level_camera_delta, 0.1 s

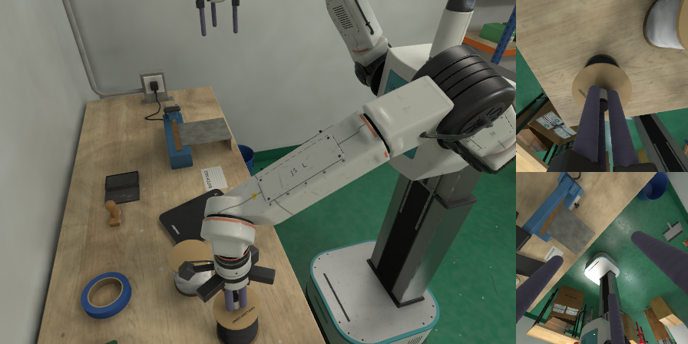R -144 359 1278, 0 100 0, -29 0 96, 116. L -44 651 376, 0 100 0, -29 0 96, 16. Camera 768, 0 63 78, 100 0 0

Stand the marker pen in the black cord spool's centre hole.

R500500500 L500500500500500500524
